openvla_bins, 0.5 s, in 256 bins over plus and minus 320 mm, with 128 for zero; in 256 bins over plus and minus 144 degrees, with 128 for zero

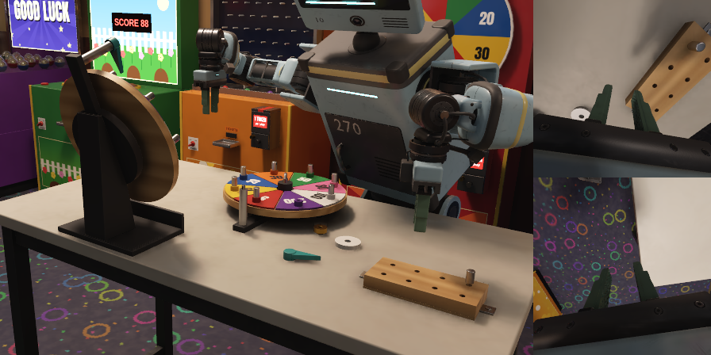R -174 -210 1731, -3 96 28, -49 23 -84, 34. L 284 82 1041, -4 96 29, -22 27 -94, 30. Base. Camera 1304, 3 -96 -29

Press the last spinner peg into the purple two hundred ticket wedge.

128 128 128 128 128 128 78 149 147 91 128 124 127 71 128 128 128
